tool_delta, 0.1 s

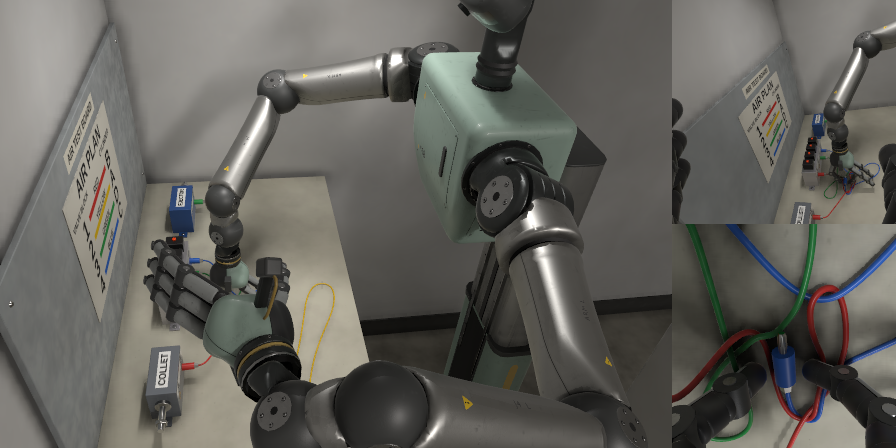R -206 1041 936, 0 99 -10, 99 1 11, 24, tips 0 -21 145, 23 102 129, 0 20 147, -23 103 129. L -110 455 468, -42 10 90, 87 34 36, 126, tips 0 76 145, 23 -74 147, 0 -74 147, -23 -74 147. Base. Camera 1939, 3 63 78, 100 -5 0

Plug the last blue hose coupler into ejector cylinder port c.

R500500500500500500493t500504500i500500500m500495500r500500500 L500500500500500500500 B500500500
